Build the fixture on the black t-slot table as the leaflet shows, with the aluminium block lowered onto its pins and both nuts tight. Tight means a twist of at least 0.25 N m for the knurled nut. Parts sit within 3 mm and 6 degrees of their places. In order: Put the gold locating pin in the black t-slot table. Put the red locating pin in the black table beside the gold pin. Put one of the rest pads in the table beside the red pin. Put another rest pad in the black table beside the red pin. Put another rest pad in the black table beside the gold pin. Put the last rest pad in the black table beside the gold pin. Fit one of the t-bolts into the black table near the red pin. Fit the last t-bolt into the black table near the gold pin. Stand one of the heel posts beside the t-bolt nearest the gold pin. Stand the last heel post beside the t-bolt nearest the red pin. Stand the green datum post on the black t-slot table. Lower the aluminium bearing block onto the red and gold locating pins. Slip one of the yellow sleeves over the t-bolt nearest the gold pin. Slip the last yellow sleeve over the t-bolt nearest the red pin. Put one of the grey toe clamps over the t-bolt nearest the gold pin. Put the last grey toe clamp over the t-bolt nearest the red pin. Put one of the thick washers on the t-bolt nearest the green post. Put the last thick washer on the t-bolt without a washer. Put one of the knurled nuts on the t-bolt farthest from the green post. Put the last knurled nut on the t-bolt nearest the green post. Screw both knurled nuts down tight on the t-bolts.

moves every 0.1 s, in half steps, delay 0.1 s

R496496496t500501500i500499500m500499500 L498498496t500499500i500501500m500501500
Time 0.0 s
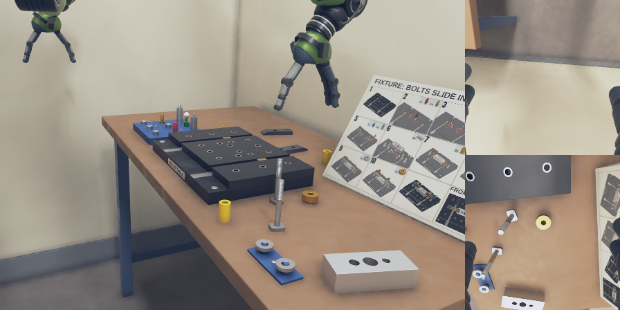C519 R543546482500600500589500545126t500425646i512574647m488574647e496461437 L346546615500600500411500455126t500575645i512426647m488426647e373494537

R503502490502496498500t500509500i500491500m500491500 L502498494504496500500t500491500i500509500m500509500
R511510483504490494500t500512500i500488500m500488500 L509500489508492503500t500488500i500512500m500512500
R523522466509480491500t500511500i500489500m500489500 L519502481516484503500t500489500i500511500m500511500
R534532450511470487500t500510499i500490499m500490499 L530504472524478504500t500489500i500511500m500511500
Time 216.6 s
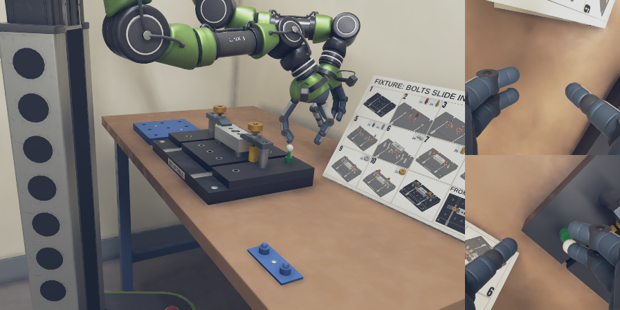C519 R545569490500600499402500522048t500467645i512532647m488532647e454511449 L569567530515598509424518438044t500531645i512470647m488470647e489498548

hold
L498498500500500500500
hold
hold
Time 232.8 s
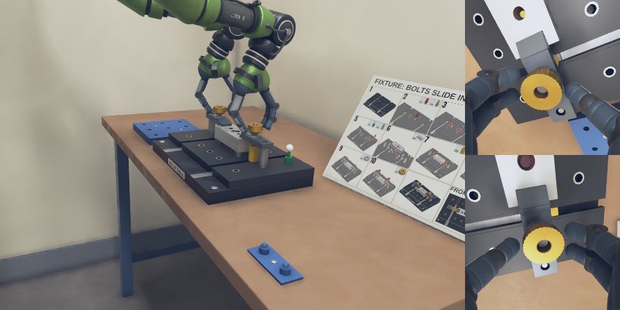C519 R516566500514599509585483550043t500469645i512529647m488530647e459482450 L493566545516599501401516495043t500531645i512471647m488470647e421482525

R498496496498362500500 L498496496498362500500
R500496496498362500500 L498496496498362500500
R500498498498360500500 L498498498498360500500
R500498498498360498500 L498498496498362500500
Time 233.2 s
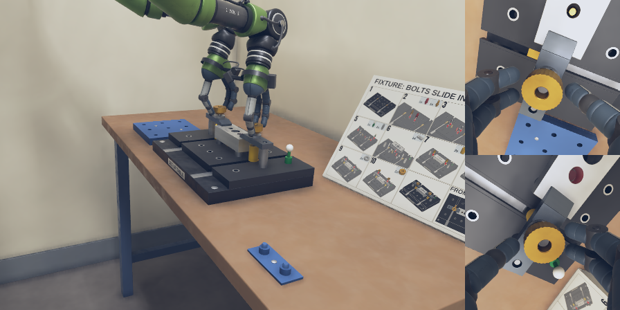C519 R517566500504599516527483595043t500469645i512529647m488530647e457483451 L493566544511599512433516428043t500531645i512471647m488470647e419482528

R500498498498362498500 L500498498500362500500
R500498498498362498500 L500498498498362500500
R500498500498362498500 L502498498500362500500
R502498500500362498500 L500498498500362498500
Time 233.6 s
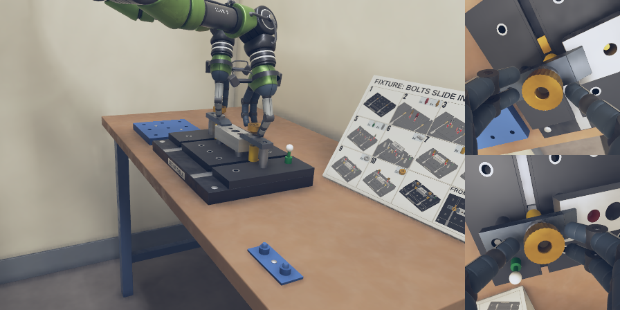C519 R517566500492599514452484586043t500469645i512529647m488530647e453486449 L493566545499599516502516401043t500531645i512471647m488470647e414485528

R500498500500362498500 L502498500500362498500
R500498502500362498500 L500498500500362498500
R500498502500362498500 L500498500500362498500
R500500502500362498500 L500498500500362498500
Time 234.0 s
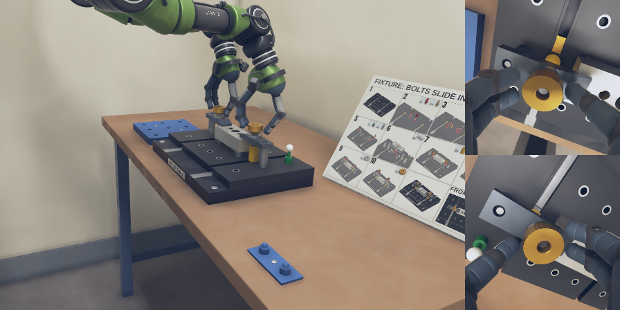C519 R517566500484599505406483529043t500469645i512529647m488530647e448490445 L494566545488599511570517431043t500531645i512471647m488470647e407489526

R500498502502366498500 L502498500500366498500
R500498500502378498500 L502498500500376498500
R500498500502414496500 L502498500500412496500
R500498500502452496500
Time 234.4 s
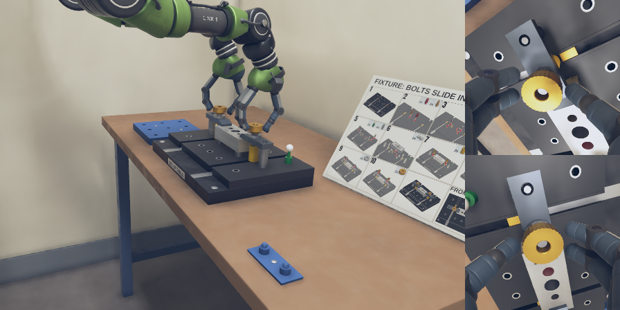C519 R517566500485599493410484459043t500469645i512529647m488530647e445492441 L494566545483599500598517495043t500531645i512471647m488470647e404492523

hold
R498498498500494500500
hold
hold
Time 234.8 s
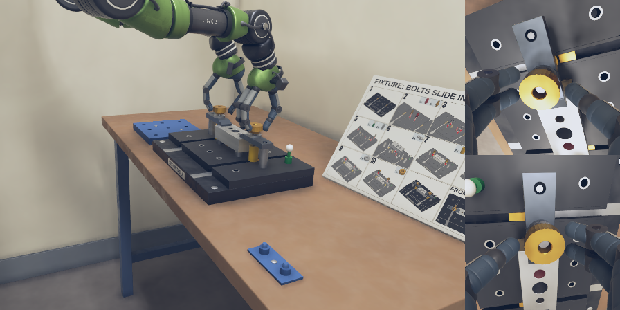C519 R517566500487599492417485446043t500469645i512529647m488530647e445492439 L494566545485599498598515509043t500531645i512471647m488470647e403492522

hold
Rt500505500i500495500m500495500 Lt500496500i500505500m500505500
hold
Ri500495500m500495500 Lt500496500i500505500m500505500
Rt500504500i500495500m500495500 Lt500496500i500505500m500505500
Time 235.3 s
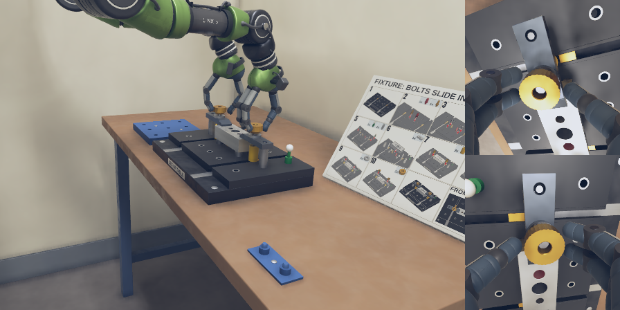C519 R517566500487599492417484446037t500472645i512526647m488526647e445492440 L494566545485599499598515509037t500528645i512474647m488473647e402492522

Rt500504500i500495500m500495500 Lt500496500i500505500m500505500
Rt500499500i500499500m500498500 Lt500499500i500505500m500501500
Rt500505499i500496499m500496499 Lt500498499i500502499m500503499
Rt500511496i500492497m500492497 Lt500492498i500505498m500507498
R498500500500514500500t500516494i500489496m500489496 L498498498500512500500t500486496i500509497m500511497
R498498498500538500500t500515495 L498498498500538500500t500489497i500507498m500508498
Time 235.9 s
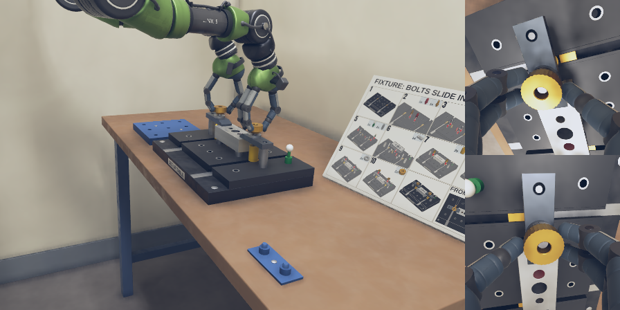C519 R517566500487599492417484447031t500475645i512523647m488523647e445492440 L494566545485599499598515509031t500525645i512478646m488477647e402492522

R498498496500572500500i500488497m500488497 L496498496500570502500i500508498m500509498
R498498496500602500500 L496498496500602500500
R498498496500622500500 L496498496500622500500t500490497m500510497
R498498496500634500500 L496498496500634500500t500489497i500509498
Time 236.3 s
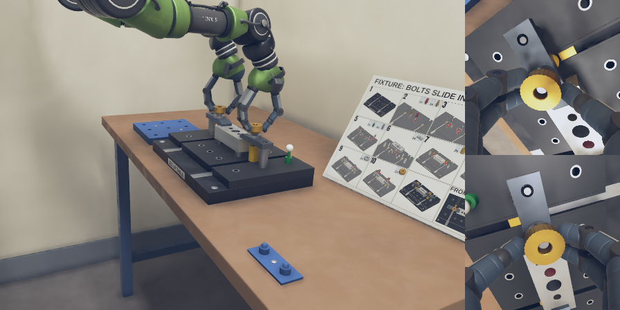C519 R517566500484599496405484475029t500476644i512523646m488523647e445492441 L494566545484599504596516479029t500524645i512478646m488477647e403492523

R498498496500638500500 L496498496498638500500t500487496i500510497m500511497
R498498496498640500500 L496498496498640500500t500486495i500511496m500512496
R498498496498638500500 L496498498498640500500
R496498496498638500500 L494498498498638500500
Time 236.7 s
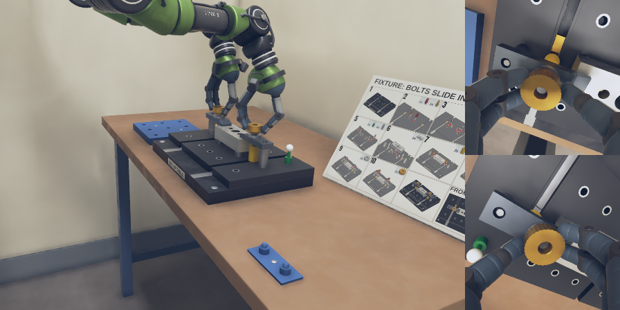C519 R517566500485599508413483546029t500476644i512523647m488523647e448490445 L494566544491599513556516419029t500524645i512479647m488477647e408489526

R496498498498638500500 L494498500498638500500
R494498498498638500500 L494498500500638500500
R496498498498638500500 L494498500500638500500
R494498498500638500500 L494498500500638502500
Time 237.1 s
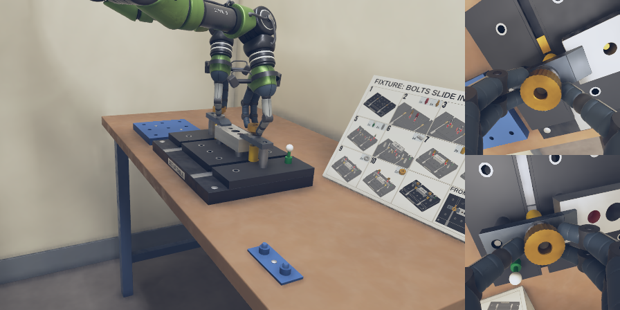C519 R516566500495599516470483594029t500476644i512523647m488523647e453486449 L493566544503599516483516403029t500524644i512479646m488477647e414485528

R494498498500638502500 L494498500500638502500
R494498500500638502500 L496498502500638502500
R496498500500638502500 L496498502500638502500
R496498500500640502500 L496498502500638502500
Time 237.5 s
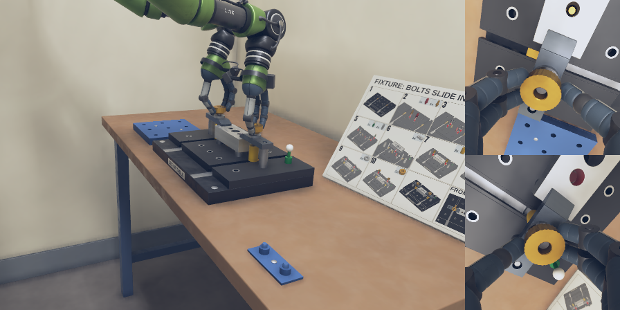C519 R516566500508599515544483588029t500476644i512523647m488523647e458482452 L493566545513599509420516442029t500524644i512479646m488477647e420482528

R496498502500640502500 L496498502500638500500
R496498502500640502500 L498498502502638500500
R498498502502638502500 L498498502502640500500
R498498502502638500500 L498498502502640500500
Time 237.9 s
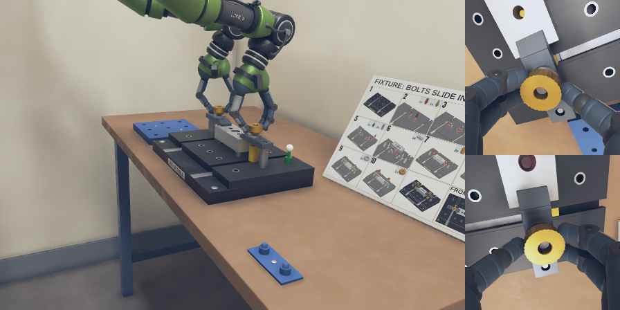C519 R516566500515599505593484533029t500476644i512523647m488522647e460482450 L493566545516599497402516514029t500524644i512479646m488477647e420482525

R498498502502638500500 L498498502502638500500
R498498502502640500500 L500498502502638500500
R500498504502640500500 L500498502502638500500
R502498502502640500500 L500498500502638500500
